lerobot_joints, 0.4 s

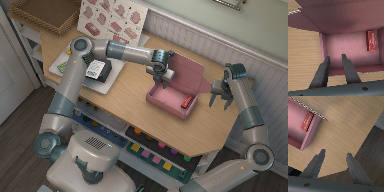R joints 103 35 -85 81 -80 104 -152, 673 -238 1022, -2 2 -100, 34 -94 -2, 60. L joints 106 22 -95 95 -85 87 -105, 651 63 980, 18 1 -98, 6 -100 0, 33. Torso joints 599. Base. Camera -110 -291 2224, 45 27 -85, 54 -84 2
{"right_j1.pos": 102.9, "right_j2.pos": 35.2, "right_j3.pos": -85.0, "right_j4.pos": 81.2, "right_j5.pos": -79.8, "right_j6.pos": 103.8, "right_j7.pos": -152.3, "right_grip.pos": 47, "left_j1.pos": 106.5, "left_j2.pos": 22.2, "left_j3.pos": -94.9, "left_j4.pos": 94.7, "left_j5.pos": -85.2, "left_j6.pos": 87.3, "left_j7.pos": -104.7, "left_grip.pos": 26, "t1.pos": 598.6, "forward.pos": 0.0, "left.pos": 0.0, "turn_left.pos": 0.0}

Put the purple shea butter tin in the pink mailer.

{"right_j1.pos": 102.8, "right_j2.pos": 35.2, "right_j3.pos": -85.0, "right_j4.pos": 81.2, "right_j5.pos": -79.8, "right_j6.pos": 103.8, "right_j7.pos": -152.4, "right_grip.pos": 47, "left_j1.pos": 107.6, "left_j2.pos": 38.5, "left_j3.pos": -95.5, "left_j4.pos": 100.3, "left_j5.pos": -85.1, "left_j6.pos": 89.5, "left_j7.pos": -110.1, "left_grip.pos": 33, "t1.pos": 599.1, "forward.pos": -0.1, "left.pos": -0.1, "turn_left.pos": 0.0}
